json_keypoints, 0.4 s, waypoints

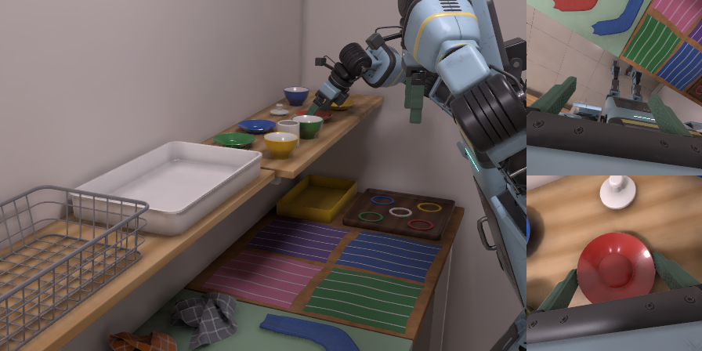R 529 -398 377, 53 -19 -82, -34 -94 0, 110. L 313 189 542, 0 0 -100, 0 -100 0, 110. Base. Camera 451 1475 842, 11 -94 -33, -99 -12 0
{"right": {"points": [465.5, -374.8, 476.4, 551.6, -336.7, 377.6, 507.3, -458.9, 377.4]}, "left": {"points": [313.3, 188.7, 662.0, 313.3, 123.6, 542.1, 313.3, 253.6, 542.0]}, "base": [0.0, 0.0, 0.000]}

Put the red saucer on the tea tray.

{"right": {"points": [465.7, -375.7, 476.4, 550.2, -342.0, 377.6, 508.9, -455.6, 377.4]}, "left": {"points": [313.3, 188.7, 662.0, 313.4, 123.6, 542.1, 313.3, 253.6, 542.0]}}
